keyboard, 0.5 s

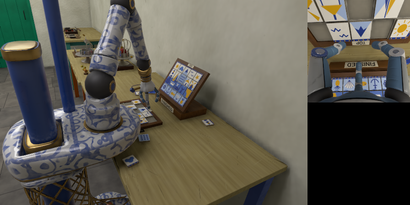R -1 556 1056, 16 98 9, 10 -11 99, 72, tips 0 -44 147, 38 22 147, -37 22 146. Base. Camera 626, 2 47 88, 100 -4 0

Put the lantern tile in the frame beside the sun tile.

> d60 r7 s94 k1 e2 j1
